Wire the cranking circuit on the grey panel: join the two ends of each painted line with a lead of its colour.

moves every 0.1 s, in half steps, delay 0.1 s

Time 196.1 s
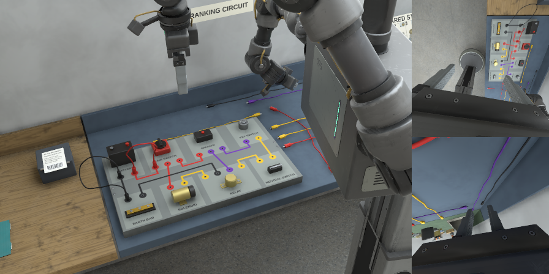C539 R575761660547563562428487568032e545655624 L475638477500600500488500599110e531563430

R601518603489488491500
R598522600488488494500
R590528595491488494500e521552492
R579532586491490494500e525570487
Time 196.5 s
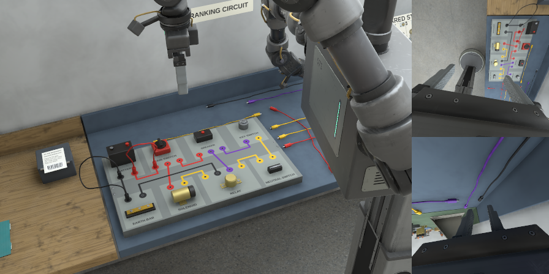C539 R596766682546564561422497562032e550661624 L476638477500600500488500599110e531563430

R558534562
R535532539
R516524516
R506514505
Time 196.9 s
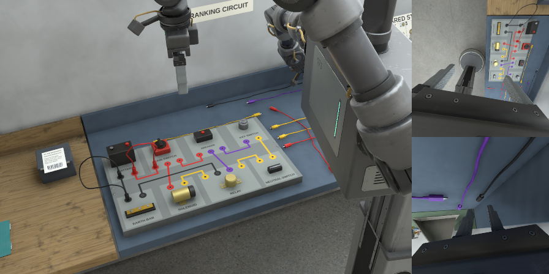C539 R604772692546565561420500560032e554673621 L476638477500600500488500599110e531563430

R501504502
hold
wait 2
R506510508
R510520515500498500500
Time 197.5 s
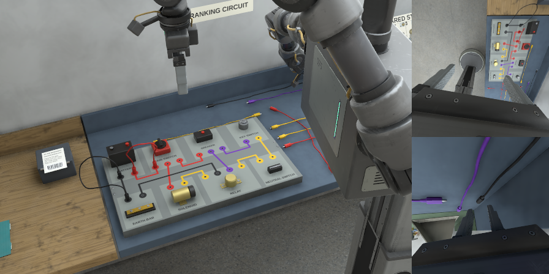C539 R604772692546565561420500560032e554675621 L476638477500600500488500599110e531563430

R516530520
R516532520502498499500
R515530519
R512524514
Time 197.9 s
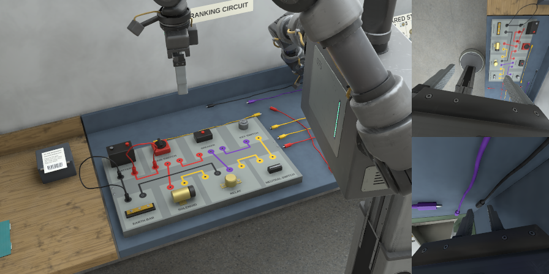C539 R607777695546564561420500560032e558683617 L475638477500600500488500599110e531563430

R506512508
hold
hold
R502500499500500500468
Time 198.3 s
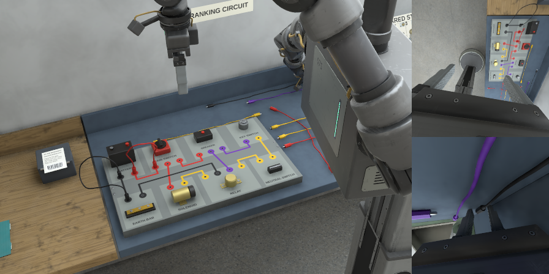C539 R608781697546564562420500559032e562690614 L476638477500600500488500599110e531563430

hold
hold
hold
hold
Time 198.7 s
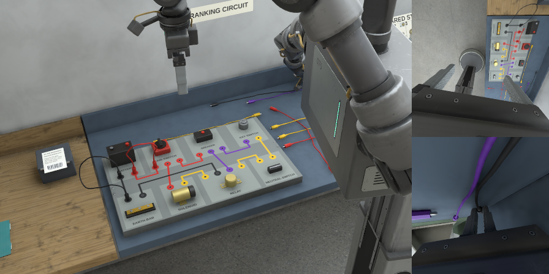C539 R608781697546564562420500559013e562690614 L475638477500600500488500599110e531563430

hold
R499498498500498500511
hold
R499498503
R502498503
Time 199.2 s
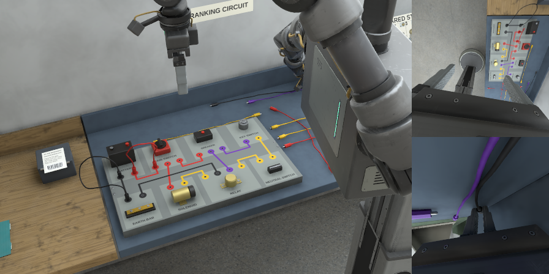C539 R608780697545564562419500559023e562689614 L475638477500600500488500599110e531563430

R502498503
R502500503
R501500502
hold
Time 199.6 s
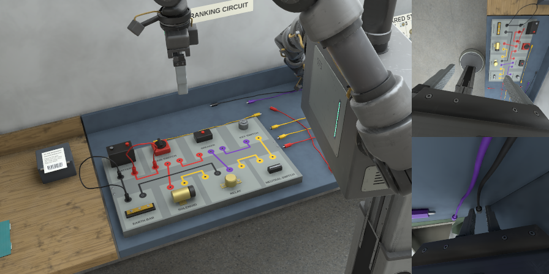C539 R609780698545564562419500559023e563690614 L475638477500600500488500599110e531563430

hold
R500500500500500500477
hold
hold
